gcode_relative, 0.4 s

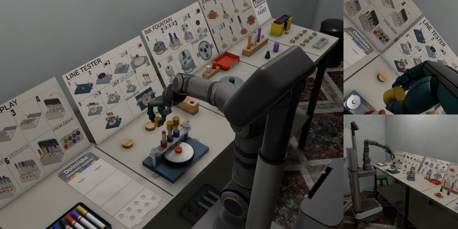R 467 -102 1045, 1 0 -100, 100 2 1, 20, tips 13 21 105, 21 53 106, 5 54 106. Base. Camera -263 685 1920, 51 -60 -62, -77 -64 -1

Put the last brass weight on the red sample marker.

G91 G1 X-4.1 Y-12.0 Z-4.3 A-0.1 B0.2 C-0.3 S4.8
